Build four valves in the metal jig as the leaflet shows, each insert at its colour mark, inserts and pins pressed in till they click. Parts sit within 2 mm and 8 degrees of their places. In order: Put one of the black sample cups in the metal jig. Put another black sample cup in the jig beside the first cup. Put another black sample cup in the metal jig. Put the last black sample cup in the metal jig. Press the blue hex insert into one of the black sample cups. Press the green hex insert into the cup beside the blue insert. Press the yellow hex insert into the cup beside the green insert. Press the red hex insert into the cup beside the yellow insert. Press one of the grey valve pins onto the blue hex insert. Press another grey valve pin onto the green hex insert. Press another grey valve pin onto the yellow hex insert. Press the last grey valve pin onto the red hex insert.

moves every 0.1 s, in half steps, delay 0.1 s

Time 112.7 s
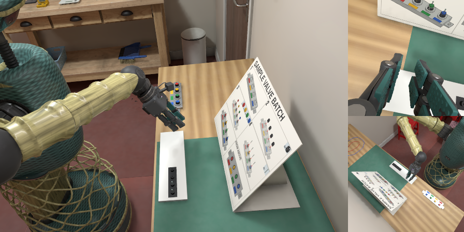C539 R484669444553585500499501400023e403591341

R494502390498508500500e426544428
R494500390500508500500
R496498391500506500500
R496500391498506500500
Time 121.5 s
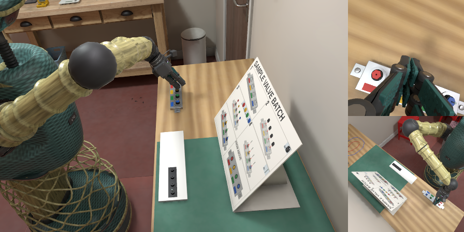C539 R486678522552585506511500401002e441584408

R500494500
hold
hold
R500496500
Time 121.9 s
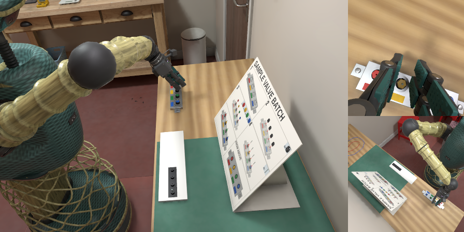C539 R486677522552585506511500401023e440584408

R498476498
R499458490
R497460457500502498500
R498474421500506500500
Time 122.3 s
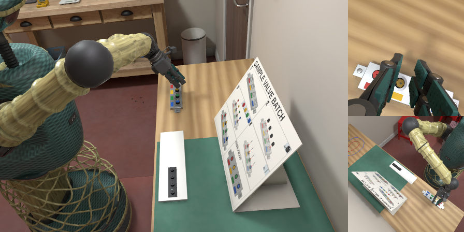C539 R486673521552585506511500401023e439582406

R497486399500506500500
R497496393500506500500
R495502393500506500500e464510403
R495500393500506500500e460514404
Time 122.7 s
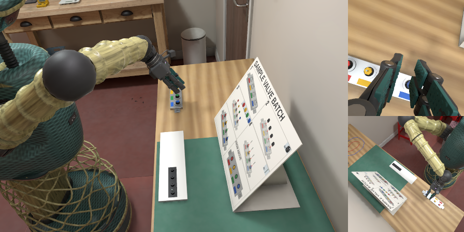C539 R486669501553585504507500400023e431580388

R497500393498506502500
R497500393498506502500
R497500393498506500500
R495502393500506500500
